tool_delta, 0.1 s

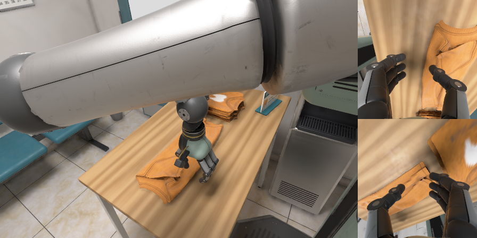R 27 486 755, 1 100 -1, 90 0 44, 52, tips 0 -36 145, 23 34 146, 0 33 146, -23 33 146. L 9 516 413, 0 100 0, -83 0 55, 50, tips 0 35 145, 23 -33 147, 0 -33 147, -23 -33 147. Base. Camera 618, -5 61 79, 100 8 0

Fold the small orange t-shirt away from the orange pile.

R500499500500500497503t500499500i500502500m500502500r500502500 L489501499500500494504t500502500i500498500m500498500r500498500 B500500500
